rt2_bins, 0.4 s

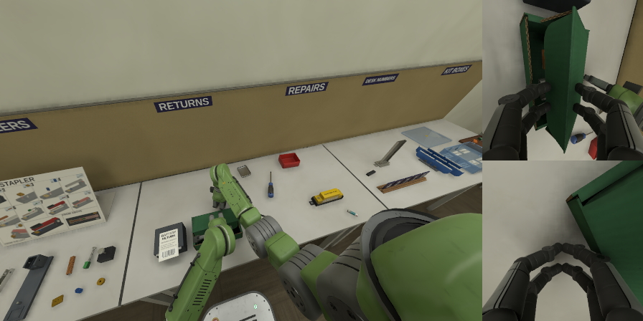R 564 -41 31, 0 9 -100, -87 50 5, 0, tips 19 -7 146, 18 6 146, -18 5 146, -18 -8 146. L 415 -10 118, 54 -1 -84, 84 0 54, 35, tips 18 25 146, 18 -26 146, -18 -27 147, -18 24 145. Base. Camera 111 -23 810, 68 -20 -71, -28 -96 0

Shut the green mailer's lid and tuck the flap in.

0 128 128 128 128 128 128 255 128 128 128 128 128 128 128 128 128 128 128 128 125 129 117 129 147 129 227 128 128 128 128 128 128 128 128 128 128 128 128 128 128 128
